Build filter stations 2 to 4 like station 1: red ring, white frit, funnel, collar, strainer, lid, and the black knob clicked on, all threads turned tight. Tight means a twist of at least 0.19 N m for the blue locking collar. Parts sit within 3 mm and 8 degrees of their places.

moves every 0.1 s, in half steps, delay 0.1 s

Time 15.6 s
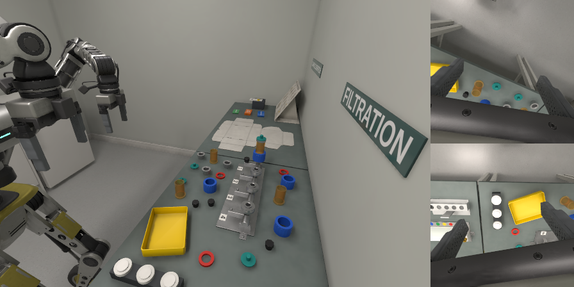C528 R419559347500600500505500600110e379517288 L407579432500600500505500600110e358516485

hold
R500494500 L500494500
R500480500e500482500 L500480500e500482500
R500464500e500464500 L500464500e500464500
R500452500e500454500 L500452500e500454500
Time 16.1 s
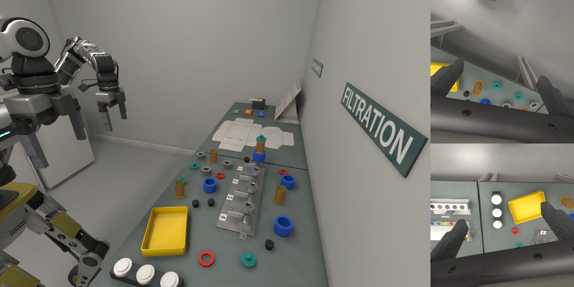C528 R419556347500600500505500600110e379516289 L407575432500600500505500600110e358515485

R500452500e500454500 L500452500e499454498
R500458500e500456500 L500458500e500456500
R500472500e501464497 L500472500e503464501
R500488500
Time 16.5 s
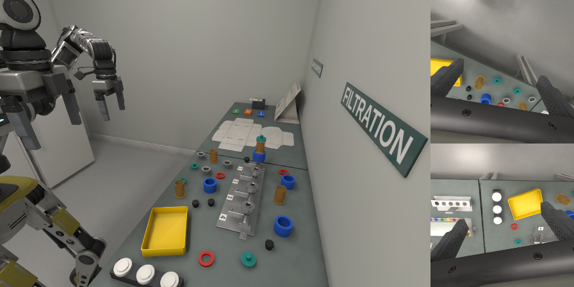C528 R419547347500600500505500600110e379506289 L407566432500600500505500600110e358505485

hold
hold
hold
hold
hold
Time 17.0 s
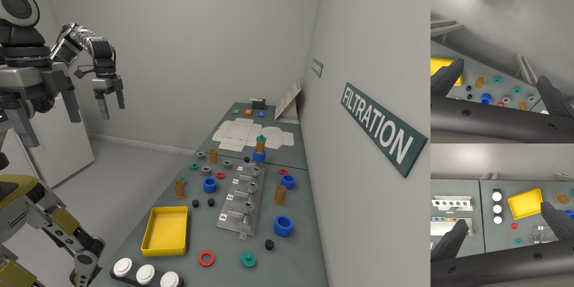C528 R419546347500600500505500600110e379504288 L407565432500600500505500600110e358503485

L504498503499500498500
L512498505499498494500
L521496509496496489500
L531494515496492484500
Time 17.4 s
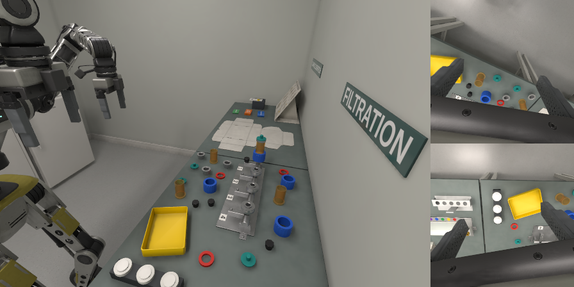C528 R419546347500600500505500600110e379504288 L409565433503600499504501600110e358503485

L541490521495490478500e482506512
L553488526494490473500e478508514
L560482531492490468500e477516520
L567478538491488464500e475522525
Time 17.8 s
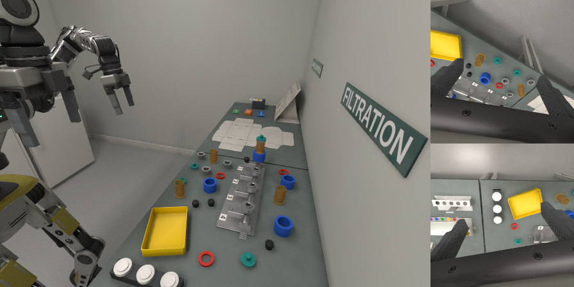C528 R419546347500600500505500600110e379504288 L418563438520598496498505600110e355505488

L571470545491486459500e472526527
L575464552491486455500e470530528
L578458558489488451500e469536531
L578452562490488448500e472542532
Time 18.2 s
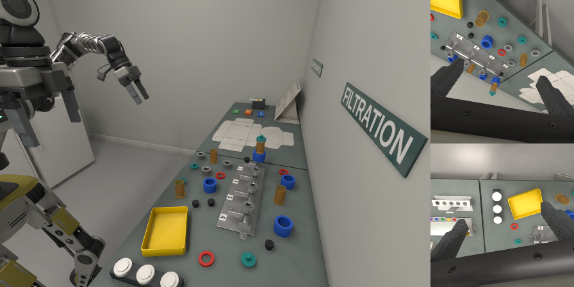C528 R419546347500600500505500600110e379504288 L434556448549587493491513599110e349510493

L575448566491490446500e473548531
L571444566492492445500e475552530
L564440563491494443500e479556528
L560438558493498442500e485564527
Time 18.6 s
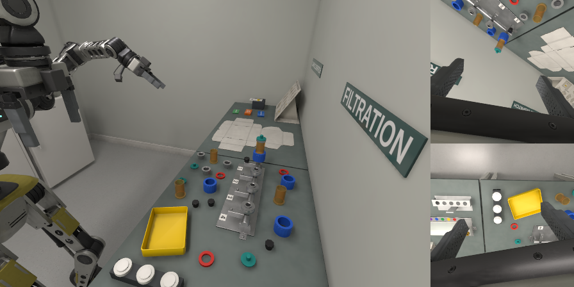C528 R419546347500600500505500600110e379504288 L449545462579560492492523597110e343520500

L552438549498502442500e490566524
L544440538499506441500e497568520
L535444522500510443500e504570516
L529448502503514443500e514574513
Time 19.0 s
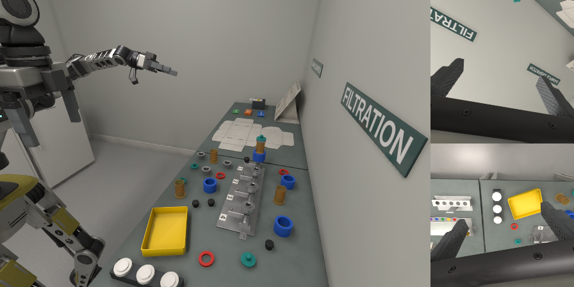C528 R419546347500600500505500600110e379504288 L459532472597522488506526596110e341534505

L522454481509520445500e525574509
L516460459514526447500
L510466435517532447500
L503476414520536450500
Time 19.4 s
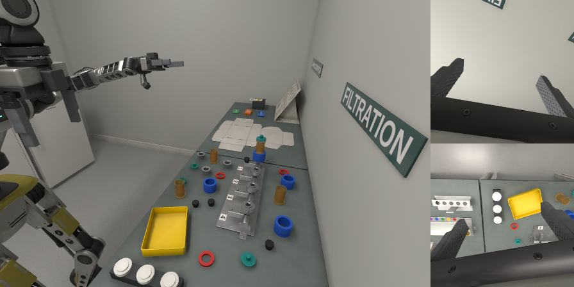C528 R419546347500600500505500600110e379504288 L464522464593481469533509594110e348553506

L496488393528540451500e556554485
L489500376536544453500e565538480
L486522364543548458500
L483538366547546461500
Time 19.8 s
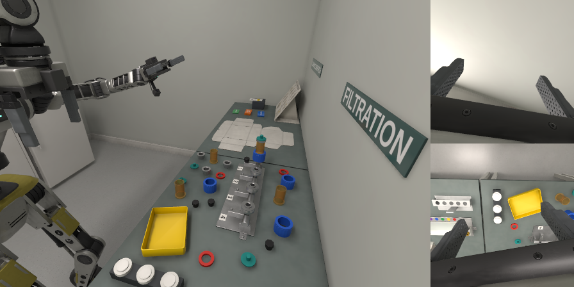C528 R419546347500600500505500600110e379504288 L463521443572465440555477580110e357560504

L483552377551542465500
L481566387556540469500
L481578399560540472500e562480468
L479588413562540475500e558470468
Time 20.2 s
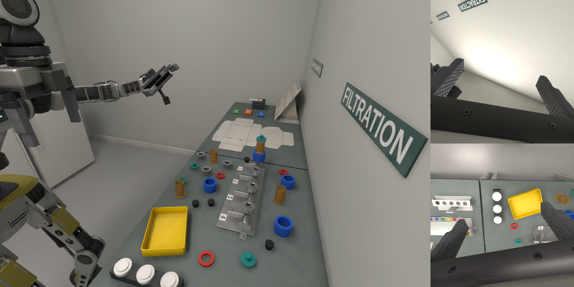C528 R419546347500600500505500600110e379504288 L459533417542481411565438544110e372562498

L480594431565538478500e553462468
L483600452567536481500e547454469
L486600475569532485500e544452469
Re500500500 L492596498570530486500e537450468
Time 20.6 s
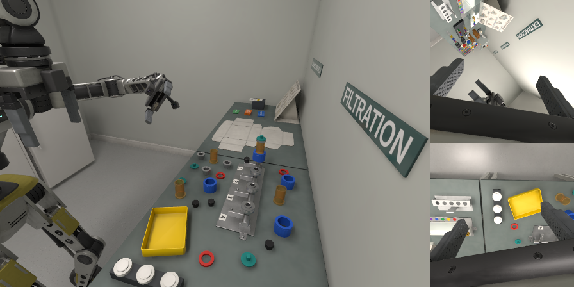C528 R419546347500600500505500600110e379504288 L456554404515522404559420491110e384555491

L497588520572526490500e532446466
L502574540570522491500e523448471
L507558558568516495500e519446472
L509544570564512497500e513448474
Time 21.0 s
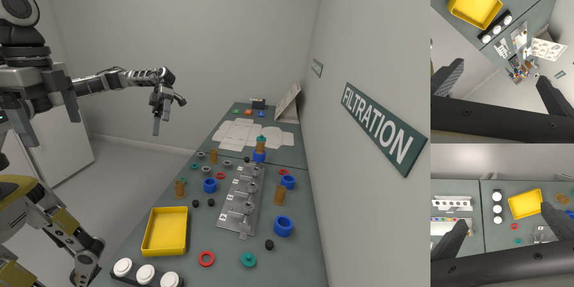C528 R419546347500600500505500600110e379504289 L456571409502567426548434442110e391544485

L511530578563510497500e509452475
L512514580558506498500e506448474
L510502581554502498500
L508490578547500499500
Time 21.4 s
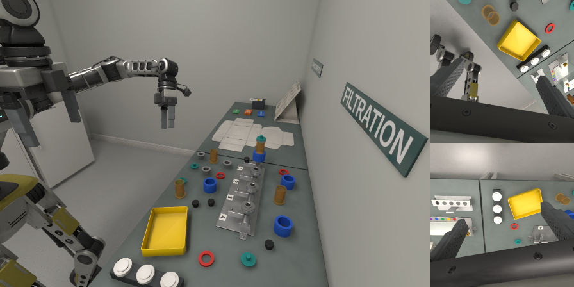C528 R419546347500600500505500600110e379504288 L458576426500592462543465417110e393533479

L507486571541498500500
L504482562534496500500e498466485
L503480551530496500500
L502482540522498499500
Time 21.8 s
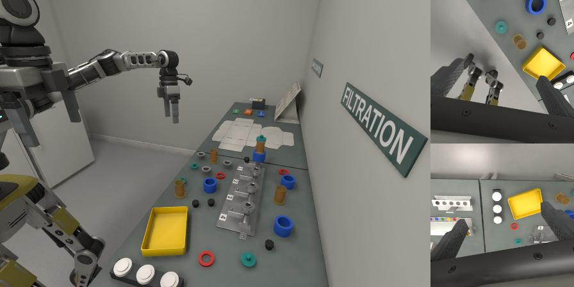C528 R419546347500600500505500600110e379504288 L459572442500600492545493411110e393525475

L500488530516498500500
L502492520509498500500
hold
hold
